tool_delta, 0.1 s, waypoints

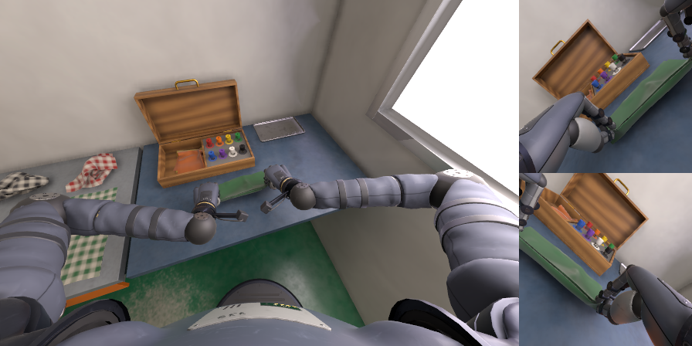R 36 549 387, -12 93 35, -44 -36 82, 0, tips 15 36 125, 24 49 125, 6 51 126, -10 43 55, -22 42 50. L -160 548 319, -11 93 35, 12 36 -92, 0, tips 15 -37 124, 25 -49 125, 6 -50 125, -10 -43 56, -22 -42 51. Base. Head 0 52. Camera 592, 0 78 62, 100 0 0

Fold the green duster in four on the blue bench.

R501492504497500500500t506542477i493479489m498481488r500500500l500500500 L501507503502499500500t506461479i493520490m498518489r500500500l501501500 B500500500 E498499
